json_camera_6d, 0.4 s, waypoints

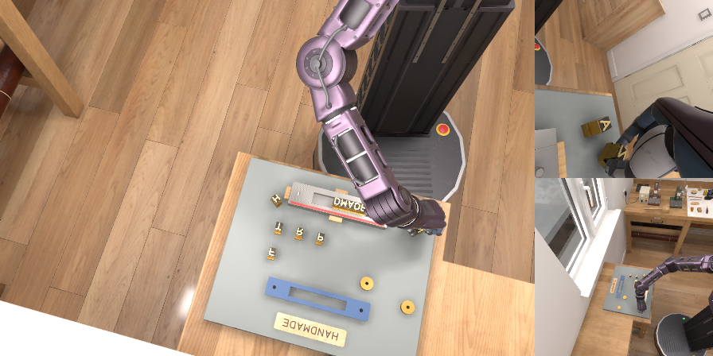R 311 103 1051, 11 59 80, 92 -36 14, 7, tips 13 24 105, 13 51 105, 5 37 62, -8 34 55, -18 33 50. Base. Camera 1071, 0 -35 -94
{"arm": {"position": [0.311, 0.103, 1.051], "rotation": [-0.365, -0.726, 0.583, 0.924, -0.356, 0.136], "gripper": 0.007, "thumb": [0.013, 0.024, 0.105], "index": [0.013, 0.051, 0.105], "middle": [0.005, 0.037, 0.062], "ring": [-0.008, 0.034, 0.055], "little": [-0.018, 0.033, 0.050]}, "base": [0.000, 0.000, 0.000]}

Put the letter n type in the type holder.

{"arm": {"position": [0.303, 0.090, 1.022], "rotation": [-0.278, -0.759, 0.589, 0.956, -0.277, 0.095], "gripper": 0.000, "thumb": [0.014, 0.037, 0.101], "index": [0.015, 0.040, 0.101], "middle": [0.005, 0.037, 0.058], "ring": [-0.008, 0.034, 0.052], "little": [-0.017, 0.033, 0.046]}, "base": [0.000, 0.000, -0.001]}
